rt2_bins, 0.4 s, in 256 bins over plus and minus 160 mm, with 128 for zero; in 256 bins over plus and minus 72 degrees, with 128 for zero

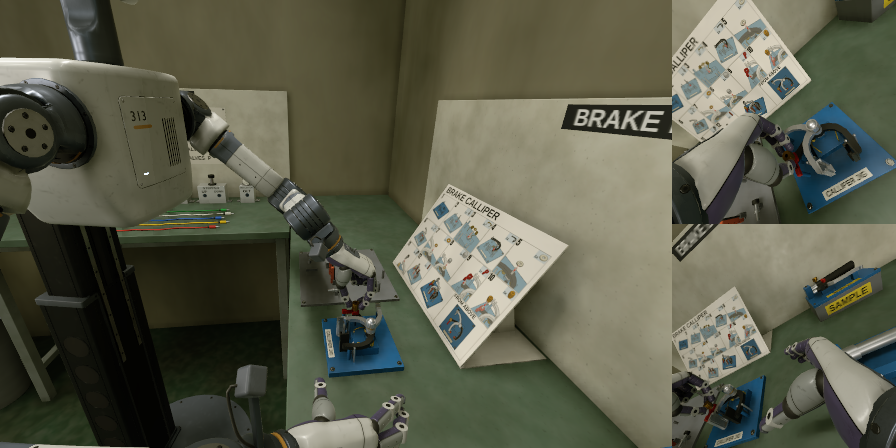R 538 -265 84, 18 91 -36, 98 -20 0, 96, tips 15 -12 123, 21 106 124, 4 106 125, -13 107 122, -28 104 102. L 531 -26 69, -1 0 -100, -99 -17 1, 10, tips 15 -34 124, 24 -60 125, 6 -59 125, -10 -40 66, -21 -39 59. Base. Camera 520 -575 474, -6 93 -37, 100 8 2

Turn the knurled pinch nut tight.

0 128 128 128 128 128 128 0 128 128 128 128 128 128 128 128 128 128 128 128 128 128 128 128 129 128 128 128 48 255 127 125 128 128 130 127 128 129 128 128 128 126 129 128 126 128 128 128
